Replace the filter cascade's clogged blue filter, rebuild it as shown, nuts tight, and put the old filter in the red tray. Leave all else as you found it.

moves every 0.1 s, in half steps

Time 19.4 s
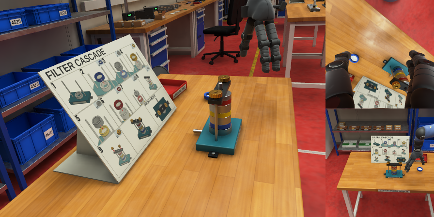C524 R568560461500600500517500401152t500408677i515590678m485590678e618442553

R502498498t500501500i500499500m500499500
R504494498500490500500t500509500i500491500m500491500
R506488501500476500500t500512500i500488500m500488500
R508484501500468500500t500511499i500489499m500489499
R508482501500466500500t500508499i500490499m500490499
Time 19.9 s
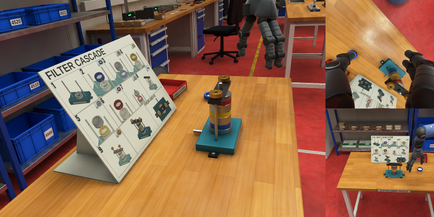C524 R568559461500600500531500405135t500420677i515578678m485578678e619441553

R508482501500464500500t500506500i500489500m500489500
R508484501500464500500t500506500i500488500m500488500e509482495
R508484501500464500500t500506500i500488500m500488500
R508482499500464500500t500507500i500488500m500488500
R508482501500464500500t500508500i500488500m500488500
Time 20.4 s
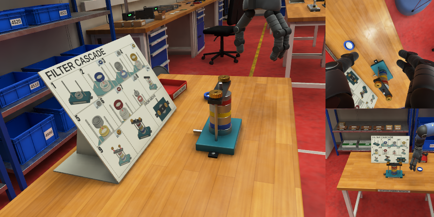C524 R570554461500600499564499423105t500431677i515559678m485559678e622436553

R508486501502464500500t500509500i500488500m500488500
R508484501502466500500t500509500i500488500m500488500
R508482501500466500500t500509500i500488500m500488500
R508482501500464500500t500509500i500488500m500488500e508484501
R508484501500464500500t500510500i500488500m500488500e508482497
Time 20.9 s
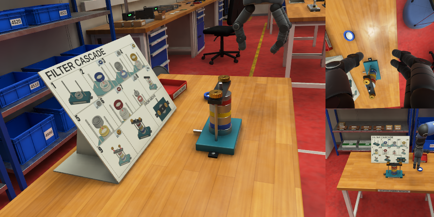C524 R572551462500600500586500448073t500445677i515541678m485541678e624431553

R506484499500466500500t500510500i500495500m500495500
R506486499500468500500t500512500i500495500m500495500
R506490499500478500500t500512500i500496500m500496500
R504494498t500512500
R502496498500498500500t500503499i500496499m500496499
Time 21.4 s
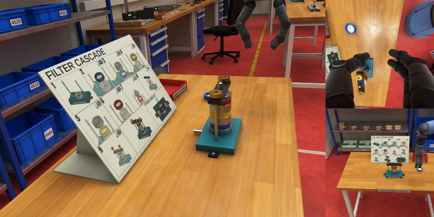C524 R572549462500600500594500466048t500463677i515533678m485533678e626428552

Rt500511497i500489498m500489498
Rt500504500i500498500m500498500
Rt500510498i500495499m500495499 B503502500
Rt500498501i500505501m500505501 B511506500
Rt500497501 B520511500
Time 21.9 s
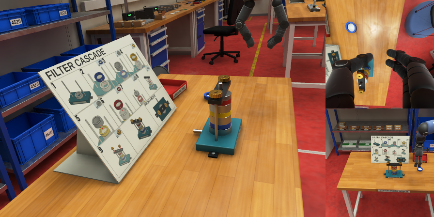C524 R571548461500600500594500466035t500470675i515528677m485528677e624428551

Ri500505501m500505501 B529516501
B537520501
R502498498 B542523500
R504496500 B544524501
B544524501
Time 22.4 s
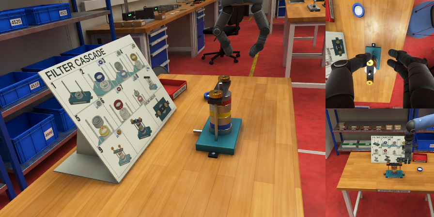C524 R551549445500600500594500466043t500466676i515532678m485532678e606428537

B540522501
B533519501
B525514501
B515508500
hold
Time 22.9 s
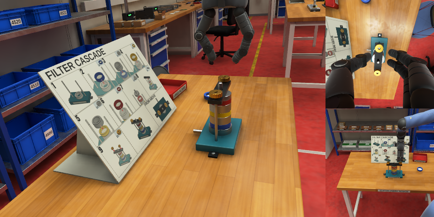C524 R539549435501600500594500466043t500466676i515532678m485532678e593428526

hold
hold
hold
hold
hold
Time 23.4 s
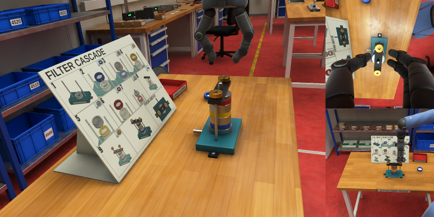C524 R539549435500600500594500467043t500466676i515532678m485532678e592428525

hold
hold
R504506500500532500500
R504518502500566500500t500507499i500495499m500495499
R502528504502586500500t500503500i500497500m500497500e480540514
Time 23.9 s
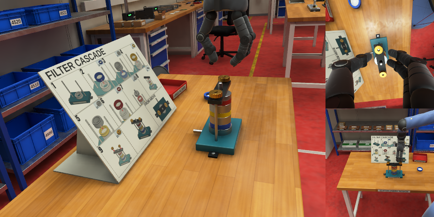C524 R539552436500600500579499439038t500469676i515530678m485530678e591431527

R502526504502592500500t500507498i500494499m500494499e481540512
R504526502502594500500t500515495i500488497m500488497e480542514
R506524503500594502500t500502500i500499500m500499500e482542514
R506524503500594502500t500495502i500503501m500503501e483542512
R504524500500594500500i500506502m500506502e483544510
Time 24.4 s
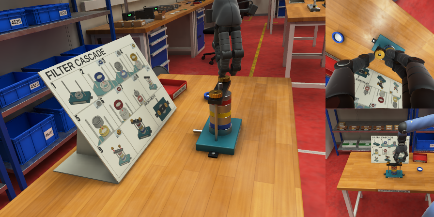C524 R539559437500600500503500400031t500473676i515526677m485526677e586441531

R502524500500594500500e483542508
R502524498500592500500e483542506
R502518498500574500500e490522501
R504512498500554500500e499496490
R504502498500530500500e503488492
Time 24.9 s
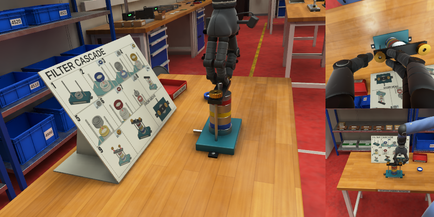C524 R539564437500600500440500420035t500471676i515528678m485528678e584446531

R504502498500516500500
R502504500500508500500
hold
Ri500501501
Ri500502501
R502502498502500500500m500501501
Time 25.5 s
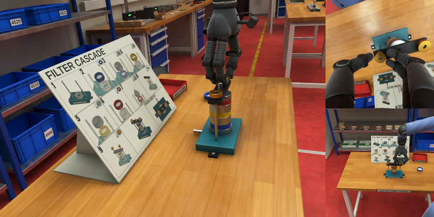C524 R539564437500600499436500423035t500471676i515528678m485528678e584446532

hold
hold
R502498500t500503501i500497501m500497501
R504492502t500511500i500489500m500489500
R504492500t500512500i500488500m500488500
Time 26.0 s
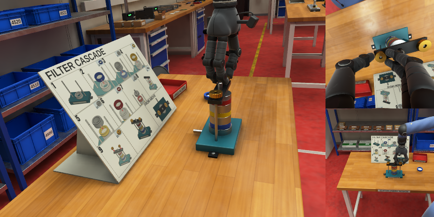C524 R539564438500600500436500423024t500477677i515522679m485523679e585446532

R504494498500496500500t500504499i500496499m500496499
R504496498500484500500t500511495i500491496m500491496
R502496498500470500500t500521490i500484493m500483493
R502494498500462500500t500526487i500479491m500478491e503490492
R502494498500460500500
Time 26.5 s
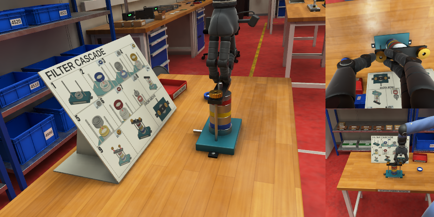C524 R539564438500600500454500411019t500479676i515521678m485521678e585444531

R502494498500460500500t500526487i500478491m500478491
R500494498500460500500i500479492
R500494498500460500500
R502494498500460500500e503488490
R502494498500460500500
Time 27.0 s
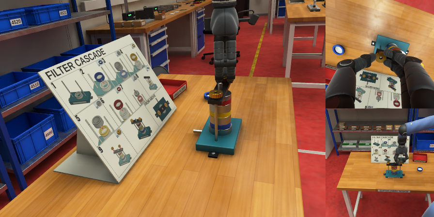C524 R539564438500600500488500401019t500479676i515519677m485521678e586442530

R500494498500460500500
R500494498500460500500
R500494496500460502500
R500494496500460502500
R500494496502464500500e501488488
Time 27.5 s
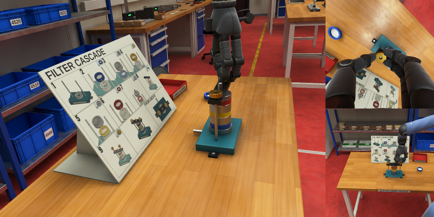C524 R539564438500600500525500403019t500479676i515519677m485521678e587439529

R502494496502478500500
R502494496
hold
hold
R500494496500460500500t500522491i500485494m500482493
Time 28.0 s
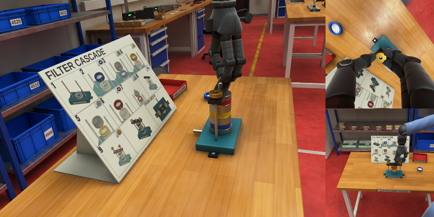C524 R539564438500600500531500405019t500479676i515519677m485521678e587438528

R500494496500420500500t500518493i500488496m500485495e507480487
R500494496500402500500t500514495i500490497m500488496
R501494494500398500500t500513495i500492497m500489496e510474481
R501494494500398500500t500512496i500493498m500490497
R503494494500398500500t500511496e510472479
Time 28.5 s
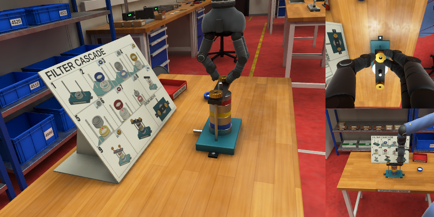C524 R538564437500600500595500470020t500478676i515520678m485521678e590431523

R503494494498398500500i500493498m500491497
R503496494498398500500t500511496i500494498e510472477
R505496494500398502500t500510496m500492497
R505496494500398502500
R507496495500398500500t500510497e513476473
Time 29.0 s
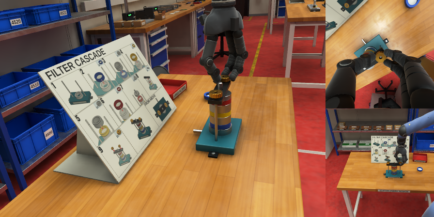C524 R538564437500600500580500560020t500478676i515520678m485521678e593423517

R507496495500398500500
R507494495500398500500e513474471
R506494497500398500500
R508496497500398500500e515472467
R508494499500398500500
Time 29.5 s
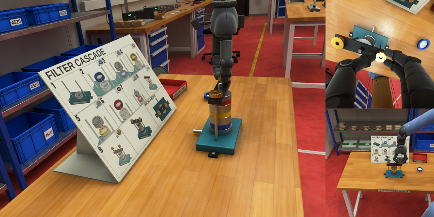C524 R539564436500600500507500600020t500478676i515520678m485522678e598414509

R508494499500400500500e508486481
R506494501500402498500e500500496
R506494501500404498500e496504502
R506494501500404500500e496504502
R506494503500404500500e498504502
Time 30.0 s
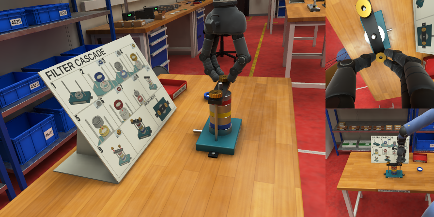C524 R539563436500600500420500559020t500478677i515521678m485522678e600412506

R506492503500402500500e498504502
R504492502500428500500e496504502
R504494500500468500500e496504500
hold
hold
Rt500509497
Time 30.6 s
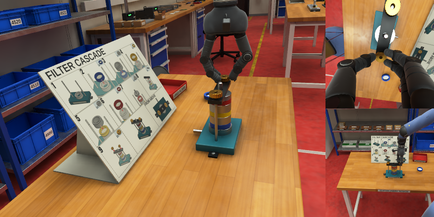C524 R540563437500600499402500522020t500478677i515521678m485522678e600412507

R502492500502504500500t500504499i500497499m500496499e491512507
R504492500502512500500t500499500i500501500m500501500e484524522
R502494498500546500500t500498500i500502500m500502500e463562561
R502494498500582500500t500497500i500503500m500503500e454582572
R502498500500600500500t500496500i500503500m500503500
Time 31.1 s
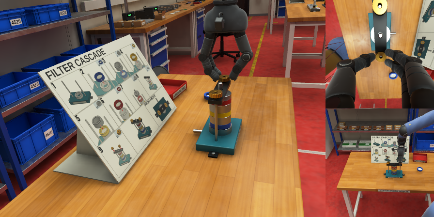C524 R540562437500600499414500551025t500476677i515523678m485525679e595421518

R502498496502604500500t500496500i500504500
R503496494502602500500
R501496494502600500500t500498500
R500496498500600500500e484532514
R500498500500600500500
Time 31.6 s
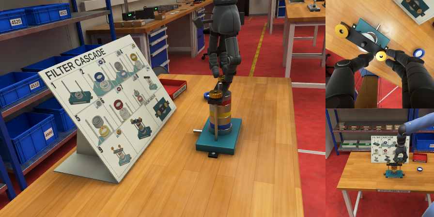C524 R539562436500600500482500598033t500472677i515527679m485527679e590431524

R500498500500600500500
R500498498500600500500m500500499e485534512
R500498500502602500500
R500498500502602500500
R502498498500600500500e487532513
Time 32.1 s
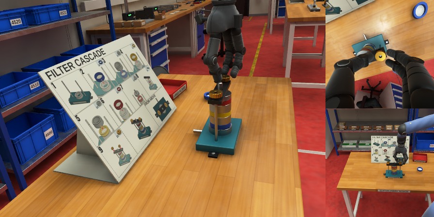C524 R539562437500600500576500565033t500472677i515527679m485527678e587439528

R502498500500600500500
R502498500502600500500e489528509
R502498500500600500500
R504496500500600500500e493524511
R504496502502600500500
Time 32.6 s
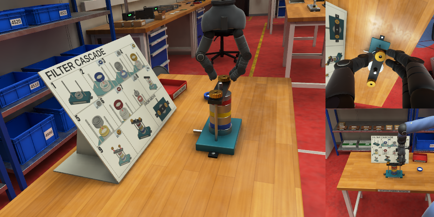C524 R538562437500600500598500478033t500472677i515527679m485527678e585446532

R504496498502598500500
R504498498500596500500
R504498500500596500500e493526509
R504498500500598500500
R506498499502596500500
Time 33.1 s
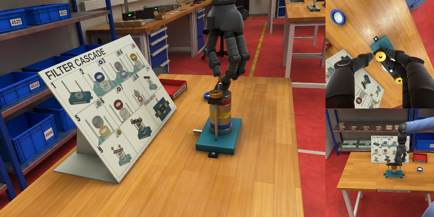C524 R539562438500600500543500410033t500472677i515527679m485527678e583452534

R504498498502596500500e492522503
R504498498500596500500
R504500496500596500500e493522505
R504500496500594500500
R504498496500592500500e498504498
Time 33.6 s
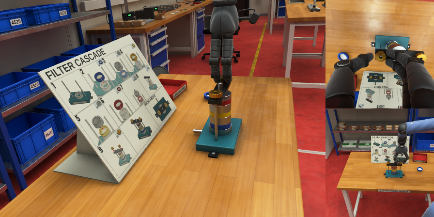C524 R539562438500600500457500410033t500472677i515527679m485527678e581457535

R504500496500590500500e503488494
R504498496500590500500
R504498496500594500500e496516502
R502500498500578500500
R502498498500540500500
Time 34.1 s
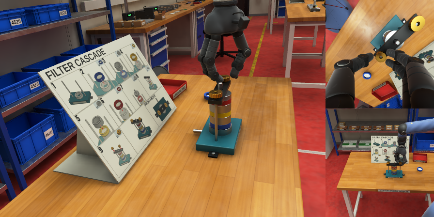C524 R540563437500600500405500470033t500472677i515527679m485527678e581458535

hold
hold
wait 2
R504496498
R504496496
hold
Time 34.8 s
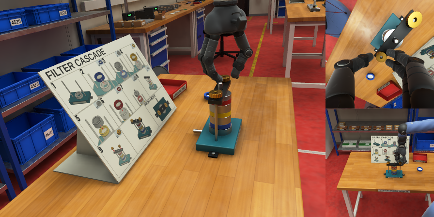C524 R540563437501600499403500474033t500472677i515527679m485527678e581458535

R502496496
hold
hold
Rt500506499i500494499m500493500e500492496
R502498498502498500500m500490500e503482492
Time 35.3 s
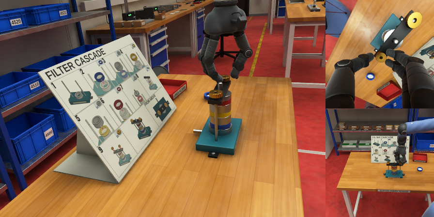C524 R540563437501600500403500474031t500473677i515526678m485526678e581457535

R502496498502494502500t500505500i500494500m500495500e505480492
R504496498500488500500t500504500i500495500m500501499e506482497
R504496498500456500500t500501500i500500499m500498499
R504498500500422500500t500503499i500498499m500493499e504484496
R502496500500406500500t500506498i500496498m500490498
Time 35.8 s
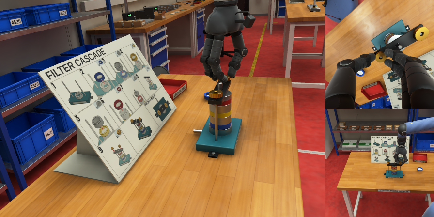C524 R540563437500600500422500437022t500477677i515521678m485524679e583451533

R502496500500400500500t500509497i500494498m500489497e507480495
R502498500500400500500
R500496500500402500500t500509497i500495499m500490497e507480493
R500496498500402500500
R500498496500402500500e505478488
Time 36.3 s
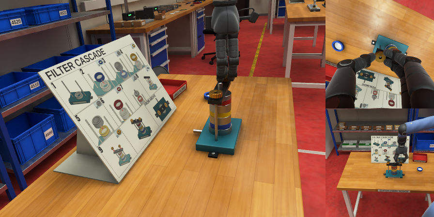C524 R539563438500600500502500400020t500478677i515519677m485522678e585445531

R500498496500404500500i500497499
R500496496500408500500e500496496
R500498496500412500500
R500498496498408500500
R501496494498402500500e507478487
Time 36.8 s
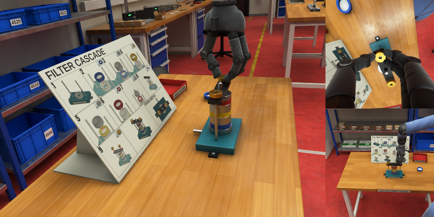C524 R539563438500600500578500437020t500477677i515519677m485521678e586441529

R501498492500402500500
R503498492500400500500
R503498492500400500500e508478485
R503498490498400500500e508476483
R505496490498402500500e508476483
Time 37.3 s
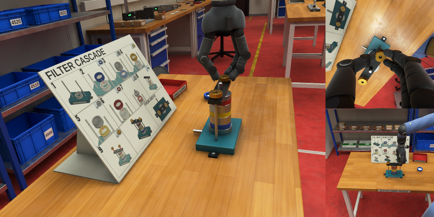C524 R538563437500600500597500524020t500477677i515519677m485521678e589433524

R505498490498402500500e508478483
R507498491500402500500e508478481
R507496491500400500500e510476479
R509498491500400500500t500511496m500492498e510476479
R509498493498398500500e512476479
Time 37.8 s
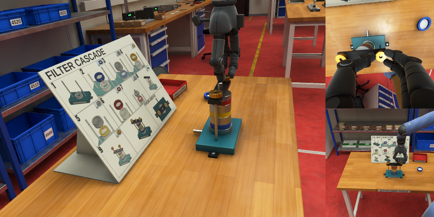C524 R539562436500600500539500592020t500479676i515522678m485521678e592425519

R509498495498396500500
R506498497500396500500t500507497i500491497
R504498498500396500500
R504498496500396500500e513474471
R504498496500396500500
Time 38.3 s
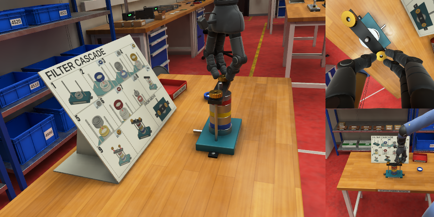C524 R540562436500600500455500589019t500480675i515523678m485521679e597417512

R504498496500396500500
R504498496498398500500
R504498496498402500500
R502498496500426500500e501496486
R503498494500464500500
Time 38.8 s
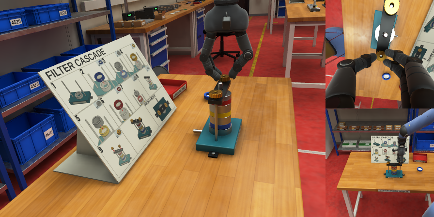C524 R540562437500600500402500520019t500480675i515523678m485521679e601411506

hold
hold
R502498498500500500500
hold
hold
hold
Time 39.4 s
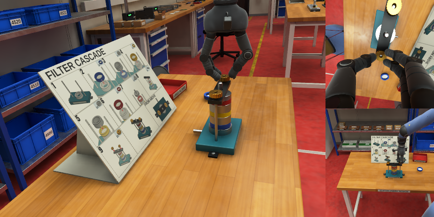C524 R540562437500600500402500519019t500480675i515522678m485520679e601411506

R502498498
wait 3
Rt500506498i500491498
R505498494500502500500t500503499i500496499m500497499e489512505
R505498490500512500500t500499500i500501500m500501500e482526520
R503498488500548500500t500498500i500502500m500501500e458568560
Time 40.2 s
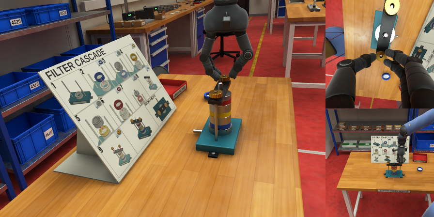C524 R540562437500600500403500523020t500479675i515523678m485522679e599413509

R503498490500584500500t500497500i500503500m500502500e436614594
R500498496500600500500t500496500i500504500m500501499e443610581
R500498498500602500500
R502494496502600500500i500500499
R504494496502598500500
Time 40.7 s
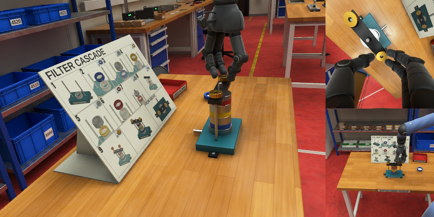C524 R540562436500600500461500592029t500475675i515526678m485526679e589432525

R502496498500598500500i500499500
R498498500500600500500e487532513
R498500500500598500500
R500498498502600500500t500499501m500502500
R502496498500596500500t500498501i500501500e489526507
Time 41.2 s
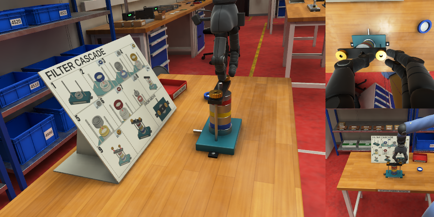C524 R539562436500600500550500587030t500474676i515526678m485526679e586440529

R502498498500590500500t500498501e496510502
R502498500500588500500t500498500
R500496500502592500500t500498500e491522505
R500498502502596500500
R502498500500598500500e491526509
